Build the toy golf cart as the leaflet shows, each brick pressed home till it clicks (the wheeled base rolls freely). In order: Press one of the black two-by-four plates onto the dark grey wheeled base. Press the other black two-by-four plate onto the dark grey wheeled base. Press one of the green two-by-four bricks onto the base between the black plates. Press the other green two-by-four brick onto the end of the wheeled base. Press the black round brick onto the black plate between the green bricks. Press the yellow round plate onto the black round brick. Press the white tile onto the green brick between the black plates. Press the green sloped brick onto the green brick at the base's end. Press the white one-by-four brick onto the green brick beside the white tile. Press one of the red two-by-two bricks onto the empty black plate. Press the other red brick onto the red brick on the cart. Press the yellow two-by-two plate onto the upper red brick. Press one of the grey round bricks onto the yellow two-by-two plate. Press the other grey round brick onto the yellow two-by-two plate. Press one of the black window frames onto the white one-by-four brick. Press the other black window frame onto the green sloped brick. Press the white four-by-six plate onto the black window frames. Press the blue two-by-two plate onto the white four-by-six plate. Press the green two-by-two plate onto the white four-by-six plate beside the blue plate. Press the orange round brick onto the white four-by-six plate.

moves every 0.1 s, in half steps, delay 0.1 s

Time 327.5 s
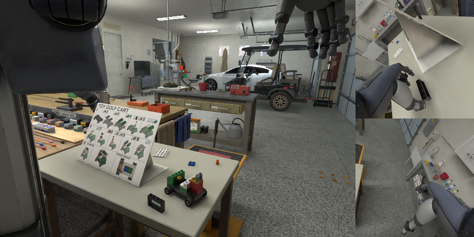C514 R555497347500600500592500540096t515488623i521606624m504606625r487607622l472604602e496437265 L395602533500600500417500556049t515497625i515410626m507456574r490460566l479461559e365511486

L500526500r500500501l500500501
L500532500
L500530500
L500524500
L500516498
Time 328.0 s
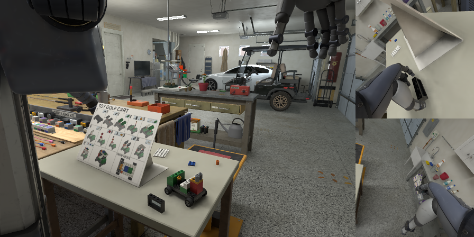C514 R556497347500600500592500540096t515488623i521606624m504606625r487607622l472604602e496437265 L395609533500600500417500556051t515498624i515408625m507456575r490460566l478461560e370517487

L500508498
L500504500
hold
hold
hold
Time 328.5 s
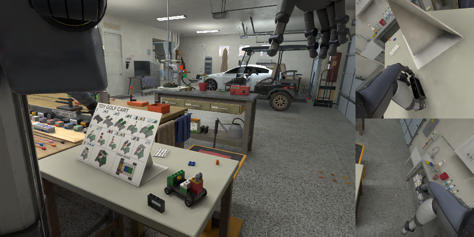C514 R555497347500600500592500540096t515488623i521606624m504606625r487607622l472604602e496437265 L395612533500600500417500556051t515498624i515408625m507456575r490460566l478461560e372518487

Lt500495500i500506500
hold
Lt500495500i500506500
Lt500495500i500506500
Li500505500
Lt499500500i500501500
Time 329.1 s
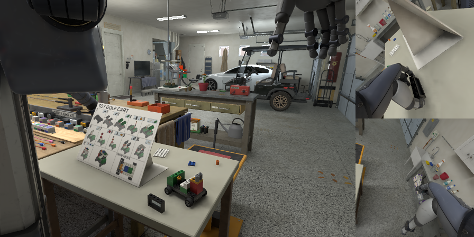C514 R555497347500600500592500540096t515488623i521606624m504606625r487607622l472604602e496437265 L395612533500600500417500556042t515492624i515415625m507456575r490460566l478461560e372518487

Lt500490500i500511500m500500498r500500499l501500499
Lt501478498i501521498m500500497r500500497l501500497
Lt502469495i502529495m500500497
Li503528495m500500497r500500497l501500497
Lt502469495i504530494m500500497r500500497l501500497
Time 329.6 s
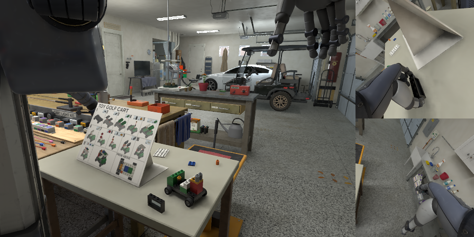C514 R555497347500600500592500540096t515488623i521606624m504606625r487607622l472604602e496437265 L395612533500600500417500556038t515490624i514418625m507456571r490460563l479461557e372518487

Lm500500497r500500497
Lm500500497r500500497l500500498
Lm500500497r500500497l500500498
hold
L500498500m500500497r500499498l500499498
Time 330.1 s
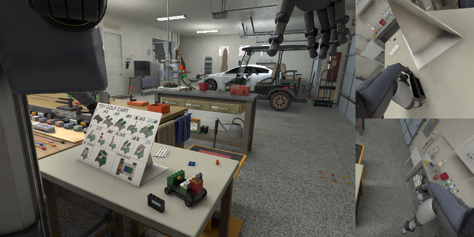C514 R556497347500600500592500540096t515488623i521606624m504606625r487607622l472604602e496437265 L395612533500600500417500556038t514490625i516418626m507456567r491460559l479461554e372518487

L502496498500502500500
L509490497500504500500
L515482497500506500500t504469495m500499498r499499499l500499499
L525472494500510500500
L538464490500514500500
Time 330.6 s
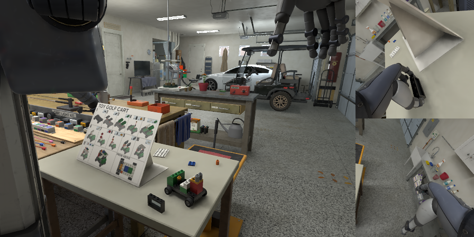C514 R555497347500600500592500540096t515488623i521606624m504606625r487607622l472604602e496437265 L396609532500600500419500558038t515490625i516418626m507456564r490459557l479460552e370517487

L551458487500518500500r500498499l500499499
L564454485500522500500e493466517
L574456481500524500500e502470523
L581462476498526500500e512480522
L586464470498528500500e520486524
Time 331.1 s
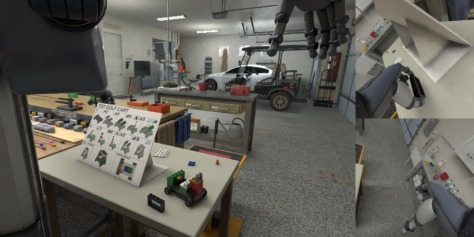C514 R555497347500600500592500540096t515488623i521606624m504606625r487607622l472604602e496437265 L414597528500600500433499574039t516490625i516418626m507455563r490457556l478458550e367509490

L591460469500528500500e526484527
L593456468500528498500e531486530
L594454464498528498500e537488531
L596450460498528500500
L597448458500530500500
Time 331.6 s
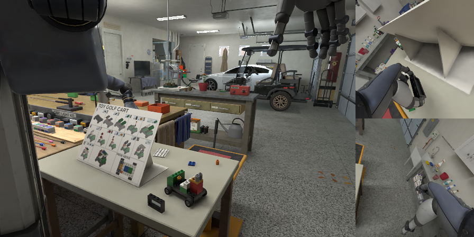C514 R555497347500600500592500540096t515488623i521606624m504606625r487607622l472604602e496437265 L439586519500600500455500589039t516490625i516418626m507455563r490457556l478458550e375505498

L597446454500530500500
L600442453498530498500
L598440450498528498500
L592442451500526500500
L578450459500522500500
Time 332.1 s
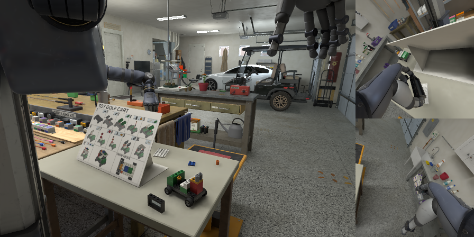C514 R555497347500600500592500540096t515488623i521606624m504606625r487607622l472604602e496437265 L466570506500600500482500598039t516490625i516418626m507455563r490457556l478458550e391509504

L560462468498518498500
L536476480498512498500
L514490492
hold
hold
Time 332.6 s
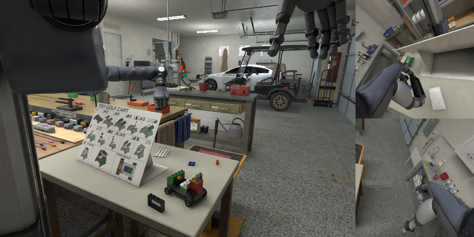C514 R556497347500600500592500540096t515488623i521606624m504606625r487607622l472604602e496437265 L477563500500600500494500600039t516490625i516418626m507455563r490457556l478458550e404514505

L500500500
L502500498
L508506491
L514514476500502500500
L523524459500506500500e521514496
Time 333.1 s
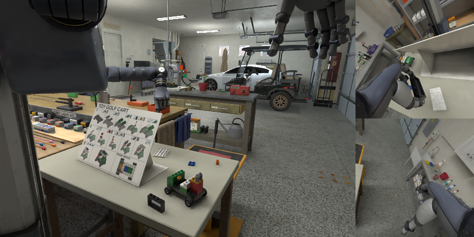C514 R556497347500600500592500540096t515488623i521606624m504606625r487607622l472604602e496437265 L478564498500600500493500600039t516490625i516418626m507455563r490457556l478458550e405515504

L534532445500508500500e534518494
L545536431500510500500e544524490
L552538414500514500500e555526485
L556538398500518500500e564526481
L559536386500520500500e575526477
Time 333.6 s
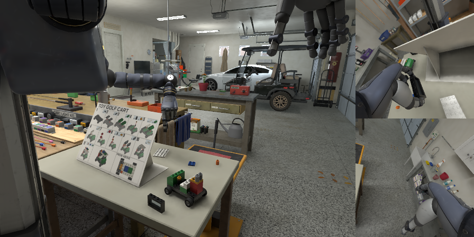C514 R556497347500600500592500540096t515488623i521606624m504606625r487607622l472604602e496437265 L489574480500600500504500600039t516490625i516418626m507455563r490457556l478458550e415521502

L558532378500524500500e584522472
L555528370500526498500e593516468
L552522367500528498500e598510464
L546518368498532500500e601502459
L539514371498532500500e602494453
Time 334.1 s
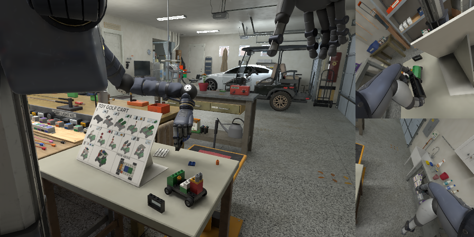C514 R555497347500600500592500540096t515488623i521606624m504606625r487607622l472604602e496437265 L505582445500600500529500596039t516490625i516418626m507455563r490457556l478458550e439526493

L531512380498532500500e596488448
L523512392500534500500e591484445
L518510408500532500500e581480445
L513508425498528500500e565478453
L510508445498522500500e550480460
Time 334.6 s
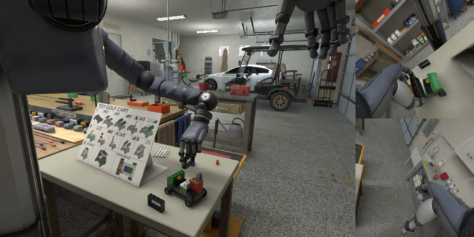C514 R556497347500600500592500540096t515488623i521606624m504606625r487607622l472604602e496437265 L512585415499600500557500582039t516490625i516418626m507455563r490457556l478458550e465523479

L507506463500516498500e536484470
L504504478500512498500e522490479
L502502490498506500500e510496490
hold
L498500500500500500500
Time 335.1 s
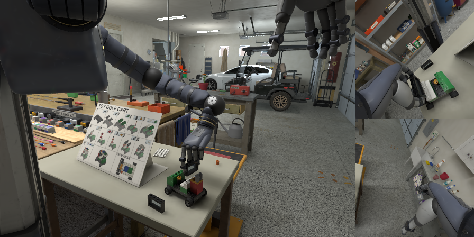C514 R556497347500600500592500540096t515488623i521606624m504606625r487607622l472604602e496437265 L513587408500600500566501575039t516490625i516418626m507455563r490457556l478458550e474519471

hold
hold
L499500506
L500500510500502500500
hold
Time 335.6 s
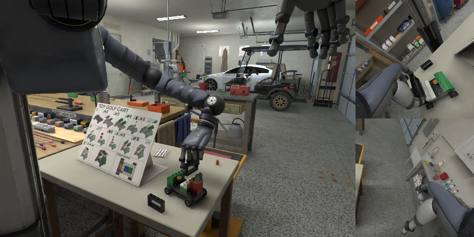C514 R556497347500600500592500540096t515488623i521606624m504606625r487607622l472604602e496437265 L513587408500600500566500575039t516490625i516418626m507455563r490457556l478458550e474519472

L500500502
L500508500
L498518500
L498520500
L500516500
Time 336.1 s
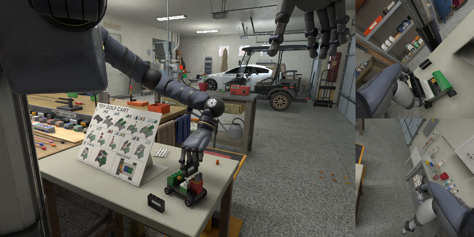C514 R556497347500600500592500540096t515488623i521606624m504606625r487607622l472604602e496437265 L513589409500600500567500575039t516490625i516418626m507455563r490457556l478458550e474520471

L502512500
L502510498
hold
hold
hold
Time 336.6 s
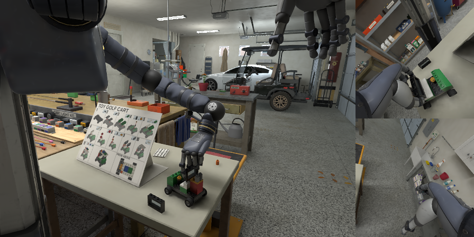C514 R556497347500600500592500540096t515488623i521606624m504606625r487607622l472604602e496437265 L513592408500600500567500574039t516490625i516418626m507455563r490457556l478458550e474521470

L500502500500500498500
L500504498
L498506498
L498506498
L500504498
L500502500
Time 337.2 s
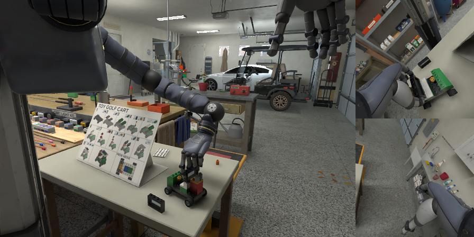C514 R556497347500600500592500540096t515488623i521606624m504606625r487607622l472604602e496437265 L513593408500600500567500574039t516490625i516418626m507455563r490457556l478458550e474521469

L500502500
hold
hold
hold
L500506500
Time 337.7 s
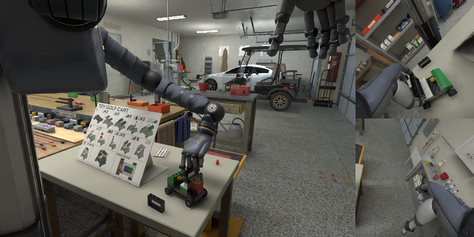C514 R555497347500600500592500540096t515488623i521606624m504606625r487607622l472604602e496437265 L514593408500600500567500574039t516490625i516418626m507455563r490457556l478458550e474521469

L498510500
L498514502
L498516502
L498520502
L498520500
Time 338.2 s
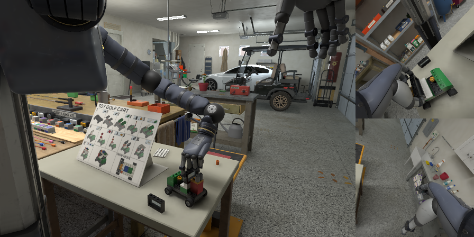C514 R555497347500600500592500540096t515488623i521606624m504606625r487607622l472604602e496437265 L514594408501600500567500574039t516490625i516418626m507455563r490457556l478458550e474522468

L498524502
L496528501t501469494
L502500502
L502494502
L502498500
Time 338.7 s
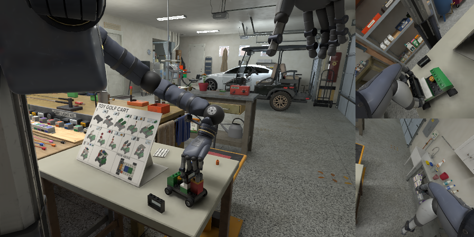C514 R555497347500600500592500540096t515488623i521606624m504606625r487607622l472604602e496437265 L514595408500600500567500574039t515491624i516419625m507455563r490457556l478458550e474522468

hold
hold
hold
L498496502
L500494502t503470495
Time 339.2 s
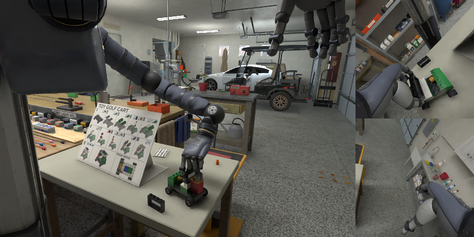C514 R555497347500600500592500540096t515488623i521606624m504606625r487607622l472604602e496437265 L514595408500600500567500575039t514490624i516418625m507455563r490457556l478458550e474522468

L500494502
hold
hold
hold
Lt501484498i500515498
Lt499500500i500501500
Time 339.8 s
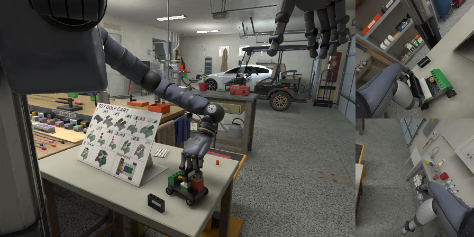C514 R556497347500600500592500540096t515488623i521606624m504606625r487607622l472604602e496437265 L513594408500600500567500574039t515490624i516418625m507455563r490457556l478458550e473522469

Lt500501500i500499500
Lt500502500i501498500
Lt500503500i500497500
Lt500507500i500492500m500501503r500501502l500501501
Lt501506500m500501507r500503503l501502505
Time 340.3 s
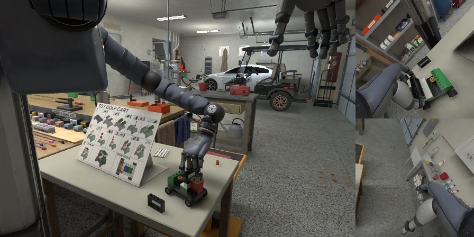C514 R556497347500600500592500540096t515488623i521606624m504606625r487607622l472604602e496437265 L514594408500600500567500575044t514494624i516415625m507455563r490457556l478458550e474522469

Lt501503500m500502507r500502506l500501504
Li499498500m500500506r500501504l501502504
Lm500500505l500501504
Lr500500502l501501504
Lr500500502l500499503
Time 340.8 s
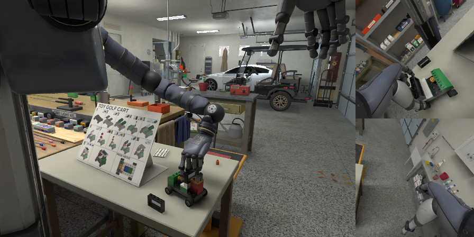C514 R556497347500600500592500540096t515488623i521606624m504606625r487607622l472604602e496437265 L514594408500600500567500574052t515499624i515407625m507457572r490460562l479461556e474522469

Lr500500502l500500502
Lr500500502
L500496500r500500502
L500488500
L498472500500504500500
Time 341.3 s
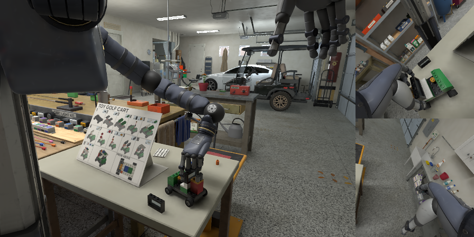C514 R556497347500600500592500540096t515488623i521606624m504606625r487607622l472604602e496437265 L514593408500600500567500574052t515499624i515407625m507457574r490460565l478461560e474522469

L496452499500508500500
L489438494500522500500
L475430490500544502500
L464444484500560502500e531468485
L460474483500564500500e529478475
